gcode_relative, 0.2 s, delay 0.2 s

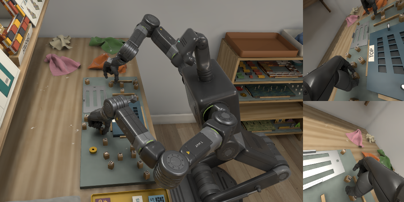R 496 -277 62, 0 0 -100, 61 -79 0, 35, tips 15 12 124, 15 80 125, 6 44 75, -10 40 67, -22 39 60. L 557 80 37, 0 0 -100, -57 82 0, 7, tips 15 -31 124, 15 -63 125, 6 -44 74, -10 -40 66, -22 -39 60. Base. Camera 592 1049 894, -19 -79 -58, -98 18 8

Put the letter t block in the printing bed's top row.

T1 G91 G1 X0.0 Y0.0 Z0.0 A0.0 B0.0 C0.0 S20.3
T1 M100 (thumb) 0.0 -1.1 0.0
T1 M100 (index) 0.0 -1.9 0.0
T2 G91 G1 X0.2 Y0.4 Z12.8 A0.0 B0.0 C0.0 S0.0
T2 M100 (thumb) 0.9 -9.4 -2.7
T2 M100 (index) 2.0 9.5 -2.6
T2 M100 (middle) -0.7 0.1 -2.4
T2 M100 (ring) 0.0 0.0 -3.1
T2 M100 (little) 0.8 0.0 -3.1
